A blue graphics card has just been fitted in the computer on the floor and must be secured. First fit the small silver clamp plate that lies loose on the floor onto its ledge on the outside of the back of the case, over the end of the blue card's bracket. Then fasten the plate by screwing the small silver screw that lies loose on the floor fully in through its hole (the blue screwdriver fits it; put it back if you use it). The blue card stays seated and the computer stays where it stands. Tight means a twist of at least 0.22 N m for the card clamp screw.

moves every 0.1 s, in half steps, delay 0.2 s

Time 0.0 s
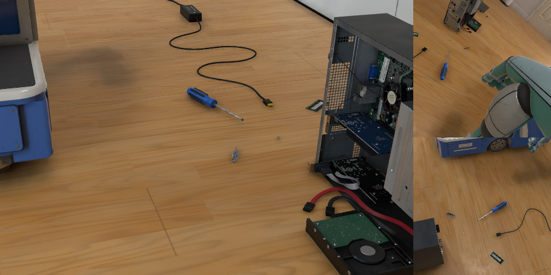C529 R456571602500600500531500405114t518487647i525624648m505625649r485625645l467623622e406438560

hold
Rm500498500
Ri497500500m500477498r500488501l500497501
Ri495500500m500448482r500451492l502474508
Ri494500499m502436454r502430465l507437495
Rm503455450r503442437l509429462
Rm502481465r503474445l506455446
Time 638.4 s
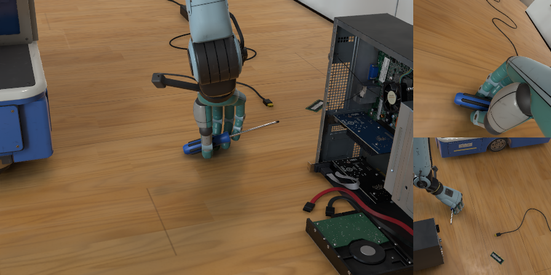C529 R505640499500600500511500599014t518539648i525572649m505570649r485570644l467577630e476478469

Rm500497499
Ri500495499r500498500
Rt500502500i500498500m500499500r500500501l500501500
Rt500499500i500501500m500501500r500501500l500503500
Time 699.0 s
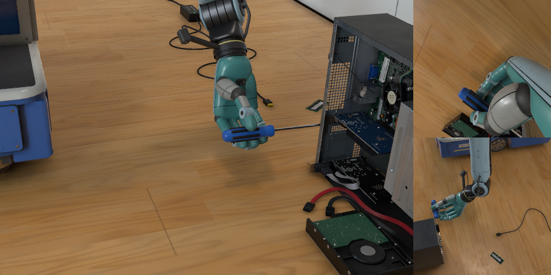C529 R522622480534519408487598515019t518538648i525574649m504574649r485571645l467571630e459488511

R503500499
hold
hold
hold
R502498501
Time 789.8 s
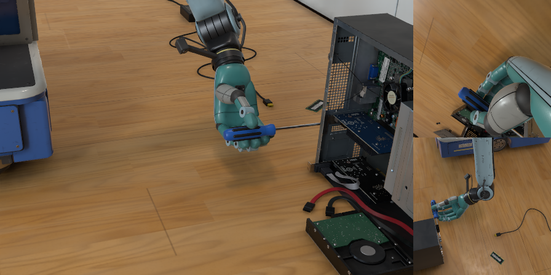C529 R523622479535501406492600498018t518539648i525575649m504574649r485572644l467571630e452501512

R502500501
R505500503
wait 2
R504496500511500502500
R504494500522500506500
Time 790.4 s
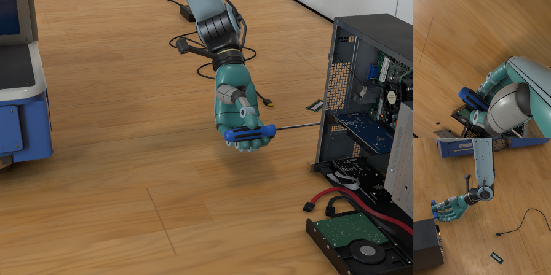C529 R523622479535501406492600498018t518539648i525575649m504574649r485571644l467571630e452502512

R506490499531500510500
R506490499534500509500
R503490499526502507500
hold
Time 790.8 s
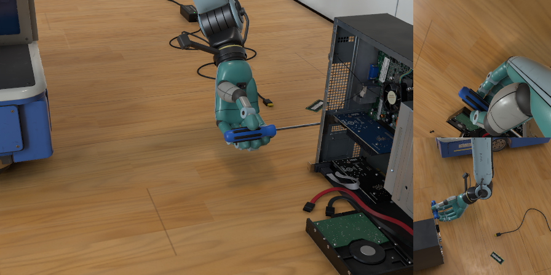C529 R523622479535514407488599510018t519539648i525575649m504574649r485571644l467571630e457492511

R503496499508502502500
hold
R504498500
hold
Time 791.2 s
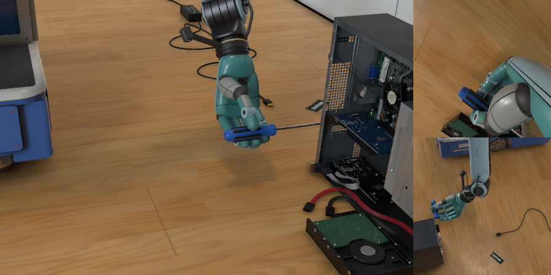C529 R523622479534521408486598517018t519539648i525575649m504574649r485571644l467571630e459487510

R502498501
R498498499
R497498498
R495498497
hold
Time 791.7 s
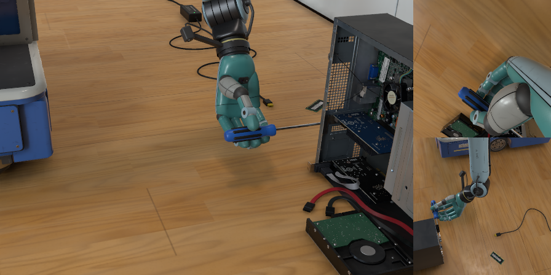C529 R523622479534521408486597517018t518539648i525575649m504574649r485571644l467571630e459487510

hold
R500498500
hold
hold
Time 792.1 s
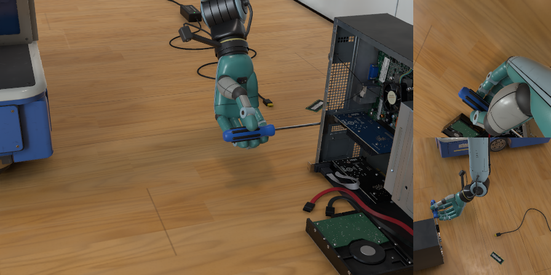C529 R522622479534521408486597517018t518539648i525575649m504574649r485571644l467571630e459486510

R501500503
R502500504
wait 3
R500500500
hold
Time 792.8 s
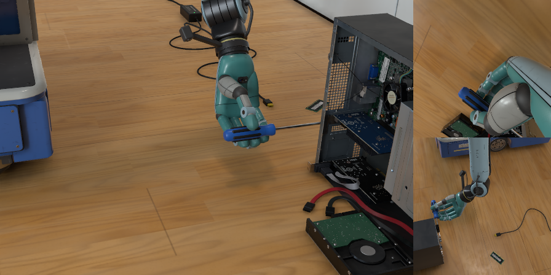C529 R523622479534521408486597517018t518539648i525575649m504574649r485571644l467571630e459487510

hold
hold
R500500500
Rt499518495
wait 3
Rt499516495i500492498m501493497r501499500
Rt499515495
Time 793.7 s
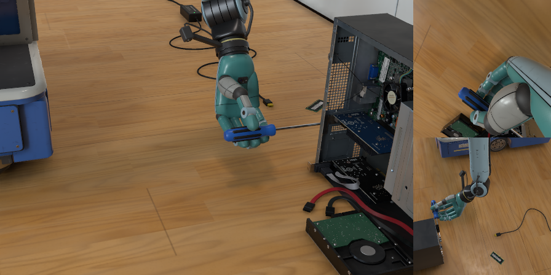C529 R523622479534521408486597517018t518538648i525575649m504574649r485571644l467571630e459487510

Rt499514495i499493498
Ri499493498
Rt499514496
Rt499516495i500491498
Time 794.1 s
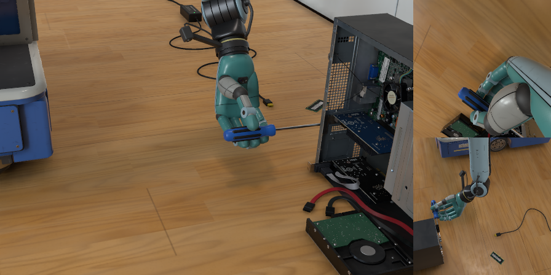C529 R523622479534521408486597517018t518538648i525575649m505574649r486572645l467571630e459487510

Rt499518494i500490497
hold
Ri499491498
R503500499t500518495r500498499
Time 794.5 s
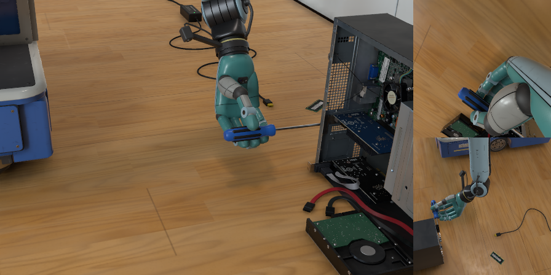C529 R523622479534521408486597517018t518538648i526575649m505574649r486572645l467571630e459487510

R504500500
hold
R503498502498498499500t500515495i500492497r500499500
R503500502489498495500t499513496i500493498m500493497
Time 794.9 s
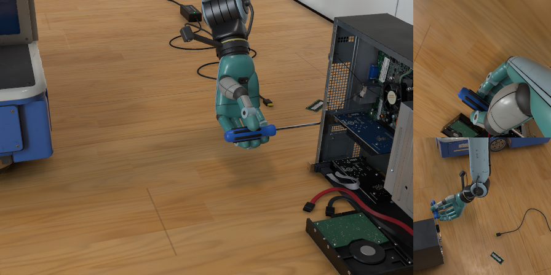C529 R523622479534521408486597517018t518539648i525575650m505574649r486571644l467571630e459487510

R503502502478500494500t499512496m500494497
R503506502469500490500
R502504504467500489500
R501504506473498490500t499514496
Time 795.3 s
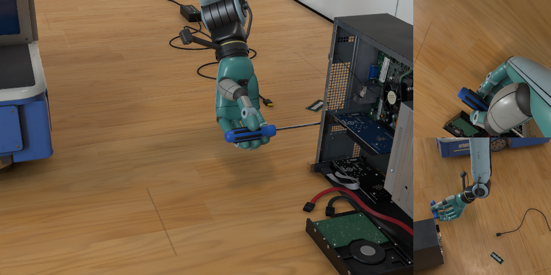C529 R523622479534513407488599509018t518538648i525575650m504574649r486572645l467571630e457493511

Rt499516495i499491497
Rm500493497
hold
Rt500517495
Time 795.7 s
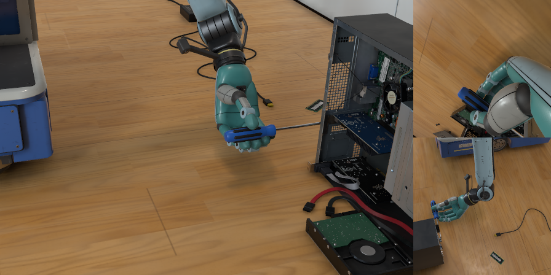C529 R523622479535501406491600498018t518538648i525575649m504574649r485572645l467571630e452503512

Rt500518494i500490497r500498499
R502498501
R498498499
R497498498
R494498499
hold
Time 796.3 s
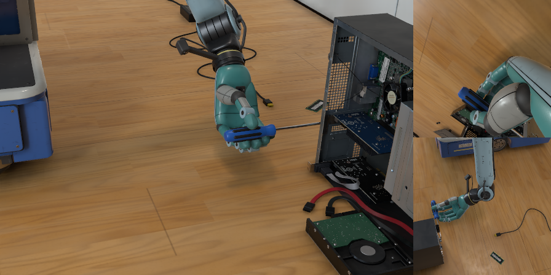C529 R523622480535500406492600497018t518539648i525575649m504574649r485571644l467571630e452502513

hold
hold
hold
hold
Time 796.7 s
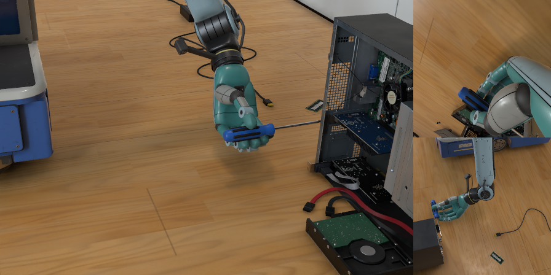C529 R522622479536500407492600497018t518539648i525575649m504574649r485571644l467571630e452502513

R502500497
R504500493
hold
hold
hold
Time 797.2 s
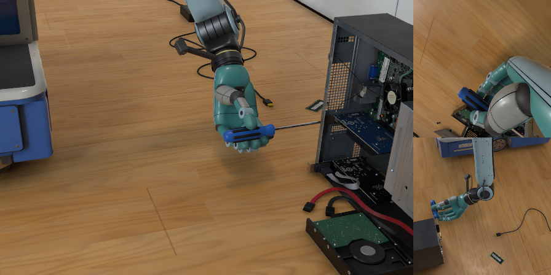C529 R523622479535500406492600497018t518539648i525575649m504574649r485571644l467571630e452502512

hold
R503500499
hold
R504500498
Re495504497
hold
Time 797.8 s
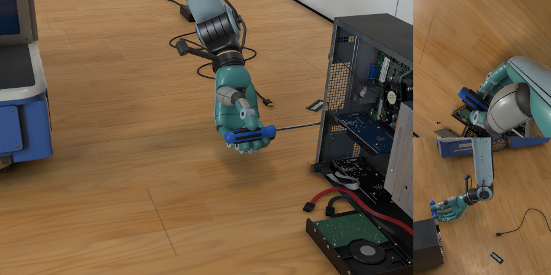C529 R523622478535500406492600497018t518539648i525575649m504574649r485571644l467571630e452502512

hold
hold
hold
hold
R497498501
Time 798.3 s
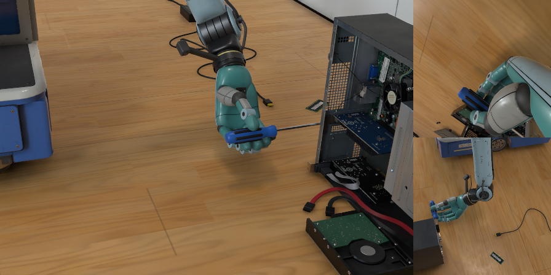C529 R523622478535500407492600497018t518539648i525575649m504574649r485571644l467571630e452503512

hold
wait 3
R503500502
R506500501
hold
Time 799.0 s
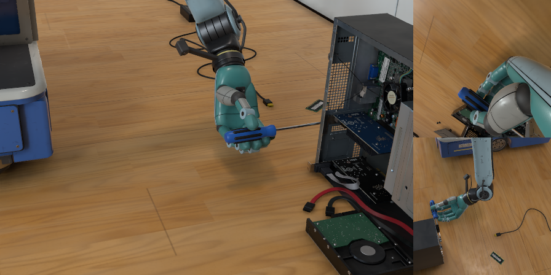C529 R523622478535500407492600497018t518539648i525575649m504574649r485571644l467571630e452502512

R504498500502500501500
R503496502512500503500t499518494i499489497m501493498r500499500
R502494501522500506500
R503492499531500510500
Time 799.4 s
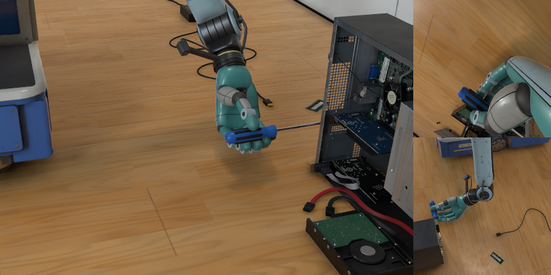C529 R523622478535501406492600497018t519539648i525575649m504574649r485571644l467571630e452502512

R503492499534500509500
R504494498526502507500t498517495
R503496499
R503496499508502502500t498516495i500490497
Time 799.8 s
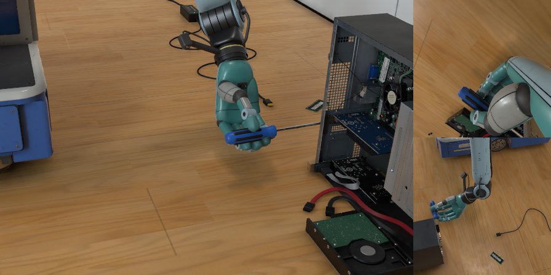C529 R523622478535516408487598512018t518539648i525575650m504574649r485572644l467571630e458490510

Rt499515495m501494497
Rm501494498
Rt498514496i499491497
hold
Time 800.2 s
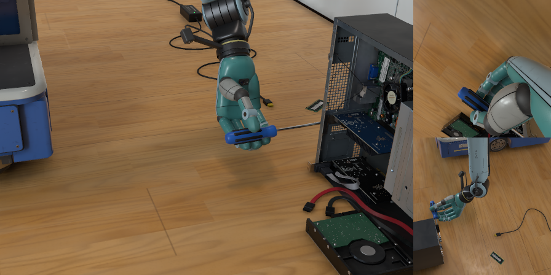C529 R523622478534521408486598517018t518538648i525575649m505574649r485572644l467571630e459488509

R498500499t498515496
R494500499
hold
hold
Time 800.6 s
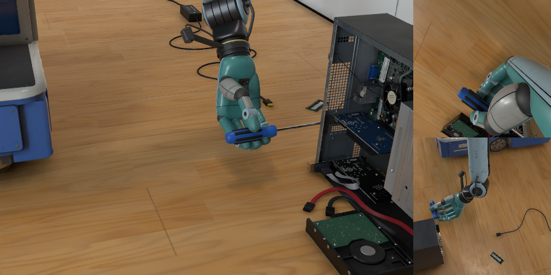C529 R523622478534521408486598517018t518538648i525575649m505573649r485571644l467571630e459488509

Rt500514496i500493498
hold
Rt500513496m500495498
Ri500494498r500499500
R500498500
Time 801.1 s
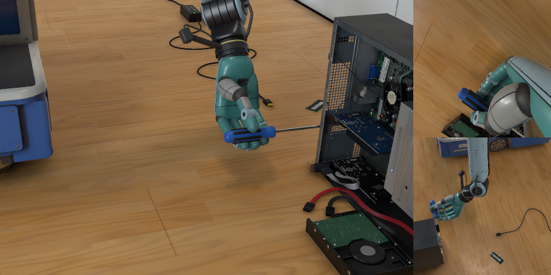C529 R523622478534521408486598517018t518538648i525574649m505574649r485572645l467571630e459487509

R502496501
Rt500514496i500492498r500498499
R502496501498500499500t500515496m500494498
R502496501i499492498
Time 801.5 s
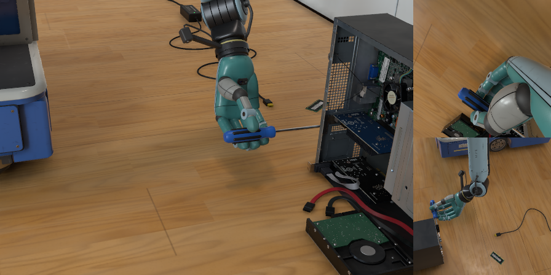C529 R523622478534521408486598517019t518538648i526575649m505574650r485572645l467571630e459487509

hold
hold
Rt500513496
R500500500i500492498r500499500
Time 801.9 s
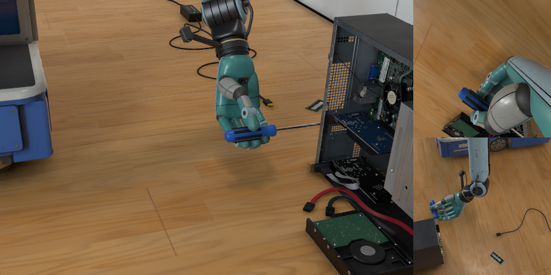C529 R523622478534520408486598516018t518538648i525575649m504574650r485572645l467571630e459487510

Rt500512497i500493498m501495498
hold
R499500502
Rt500512496i500494498m500495498
Rt500511497
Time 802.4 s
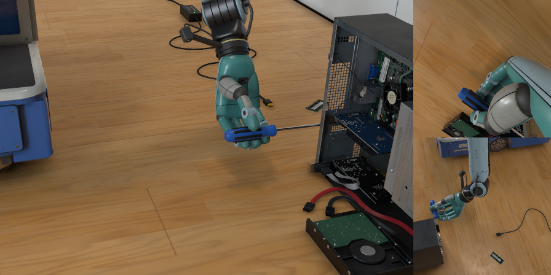C529 R523622478534520408486598516019t518538648i525575649m505574650r485572645l467571630e459487510

Rr500498499
Rt501513496i499493498
Rt501514496
Rt501515496m500494498
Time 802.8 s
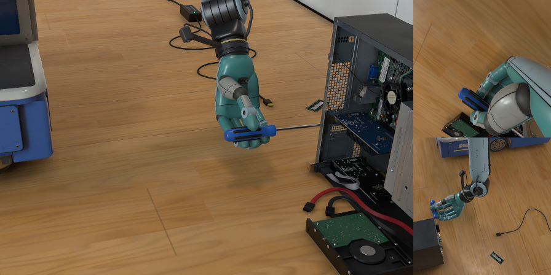C529 R523622479534520408486598516019t518538648i526575649m504574649r485572645l467571630e459487510

Ri500492498
R501500503502500501500
hold
hold
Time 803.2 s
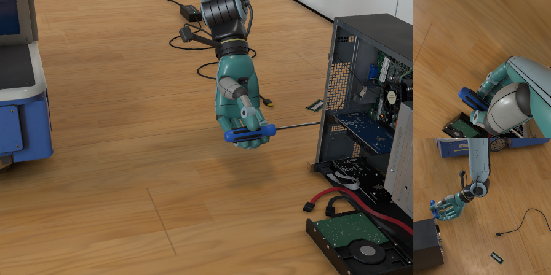C529 R523622479534520408486598516018t518538648i525575649m504574649r485571644l467571630e459487510

Rt500513496m501495498
Rt500512496i500492498
Ri500493498r500499500
hold
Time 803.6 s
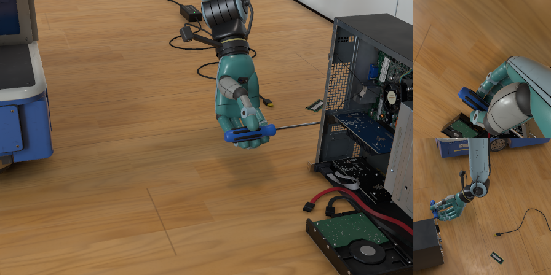C529 R523622479534521408486598517018t518538648i525575649m504574649r485571644l467571630e459487510

Rt500514496i499492498
Rt500516495m500494497
R502498501i499491497r501498499
R503498502
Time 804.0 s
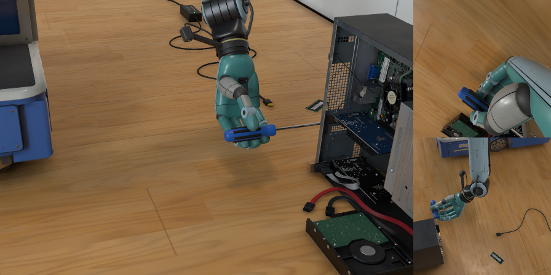C529 R523622479534521408486598517018t518538648i525575649m505574649r485572645l467571630e459487510

hold
R503500502498500499500t500517495i500490497r500499500
R502502501489500495500t500519494m501494498
R502504501478500494500
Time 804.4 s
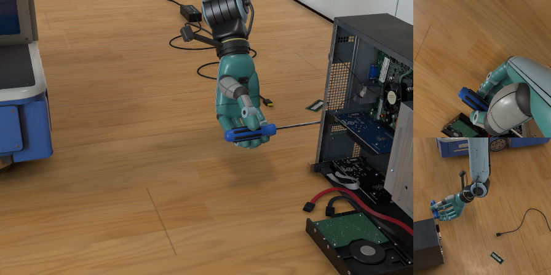C529 R523622479534521408486598517018t519538648i525575649m504574649r485571644l467571630e459487510

R502506501469498490500m500493498
R501506503467498489500r500498499
R501504503475498491500t500518494
R501500503
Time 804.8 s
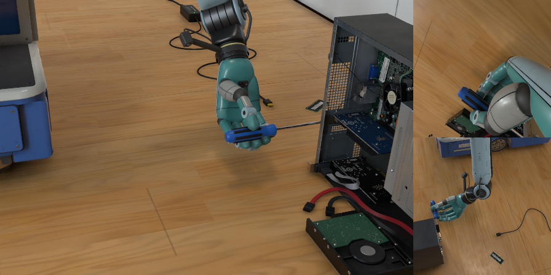C529 R523622479535508407490599504018t519539648i526575649m504574649r485571645l467571630e455497512

Rt499517494m501494497r500499500
Rt499517495
R502500501498500499500t499516495
Rt499517495
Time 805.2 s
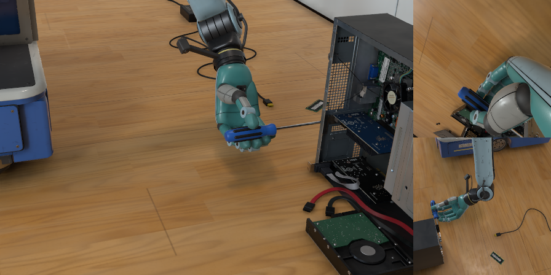C529 R523622479535501406492600498018t519539648i526575649m505574649r485571645l467571630e452502512

Rt499518494r500498499
hold
hold
R497498501
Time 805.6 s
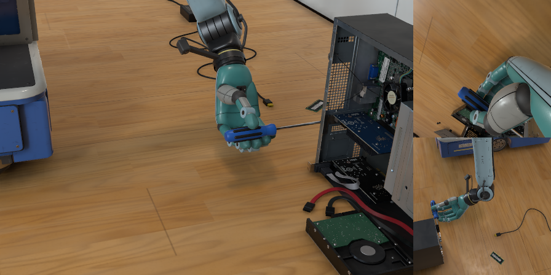C529 R523622479535500406492600497018t519539648i526575649m505574649r485571644l467571630e452503512

R494498499
Ri499489497
R494500499m500493498
hold
hold
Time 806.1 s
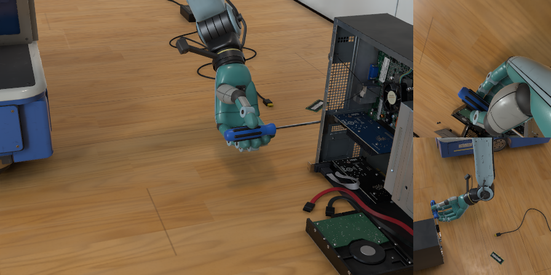C529 R523622479535500406492600497018t518539648i525575649m505574649r485571644l467571630e452502512

hold
R501500498t500517495i500490497m501494498
R504502498t500516495r500499500
Ri500491497
Rt499515495
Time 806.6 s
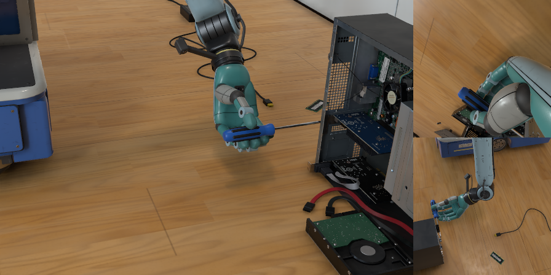C529 R523622479535500406492600497018t518538648i526575649m505574650r485572645l467571630e452502512

Rr501498499
hold
Rt500517495
hold
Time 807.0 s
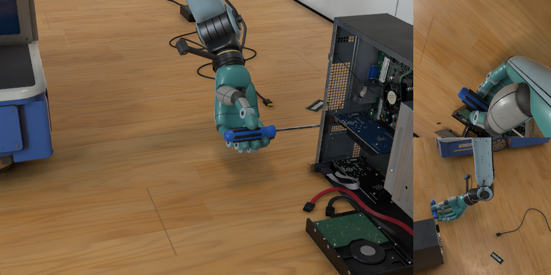C529 R523622479535500406492600497018t518538648i526575649m505574650r486572645l467571630e452502512

hold
R500498500
R501496503
hold
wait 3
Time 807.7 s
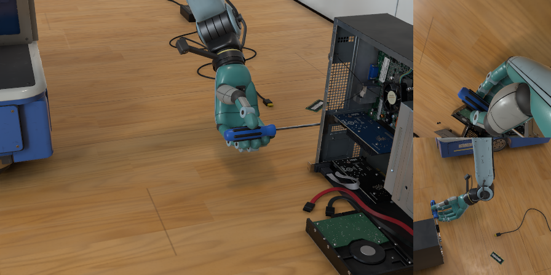C529 R523622479535500406492600497018t518538648i526575649m505574650r486572645l467571630e452502512

hold
R497500501
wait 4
R504498500t501517495m500493497
R506498501
hold
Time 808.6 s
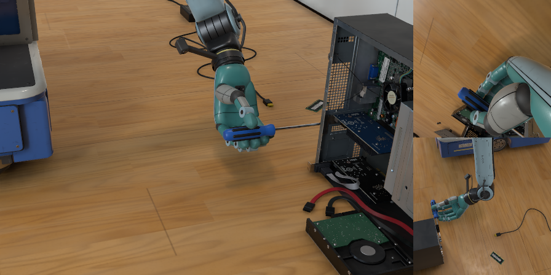C529 R523622479535500406492600497018t518538648i526575649m505574650r486572645l467571630e452502512

hold
R503498499510500504500
R503494499522500506500
R503492499531500510500
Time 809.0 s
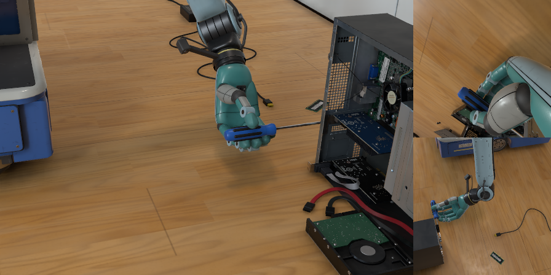C529 R523622479535500406492600497018t519538648i526575649m505573649r486572644l467571630e452502512

R503492499534500509500
R503494499528500508500
hold
R502496501
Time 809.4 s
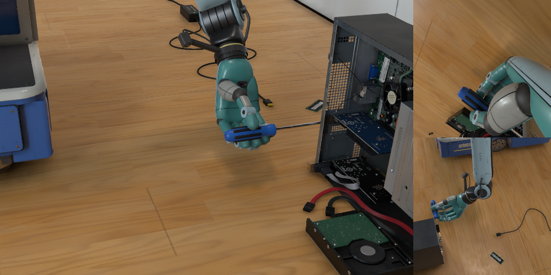C529 R523622479535515408487599512018t519538648i526575649m505573649r486571644l467571630e458490510

hold
hold
hold
R498498499
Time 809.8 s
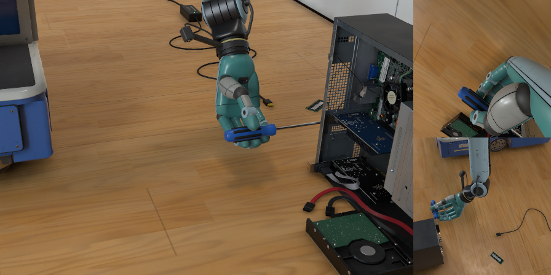C529 R523622479535521409486598517018t519538648i526575649m505573649r486571644l467571630e459487510

R495498497
hold
R494500499
hold
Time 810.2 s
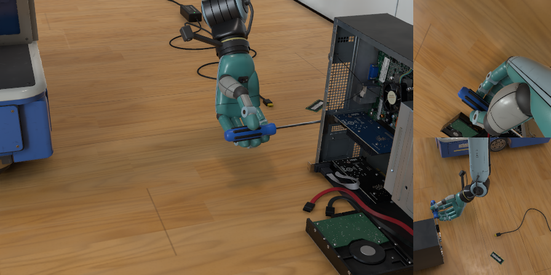C529 R523621479535521409486598517018t519538648i526575649m505573649r486571644l467571630e459486510

hold
R498500499
Re492506498
hold
hold
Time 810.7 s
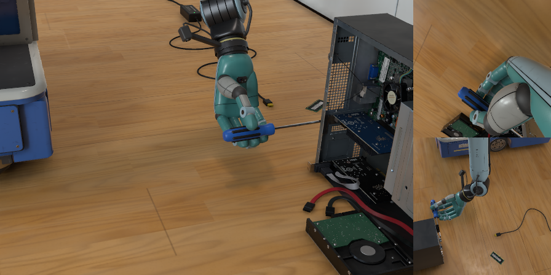C529 R522622479535521409486598517018t519538648i526575649m505573649r486571644l467571630e459486510

hold
hold
R500502500
R502502501
hold
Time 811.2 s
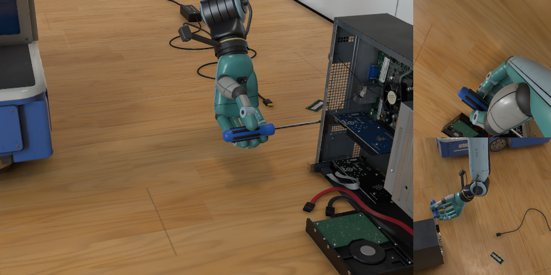C529 R522622479535521409486598517018t519538648i526575649m505573649r486571644l467571630e458487509

hold
hold
hold
R503500499
hold
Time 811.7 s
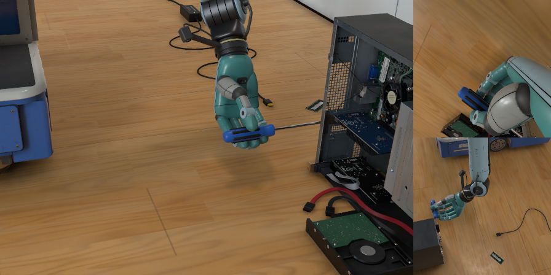C529 R523622479535521409486598517018t519538648i526575649m505573649r486571644l467571630e458487509

hold
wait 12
Rt499517494i499490497r500499500
R503500502
R506500501
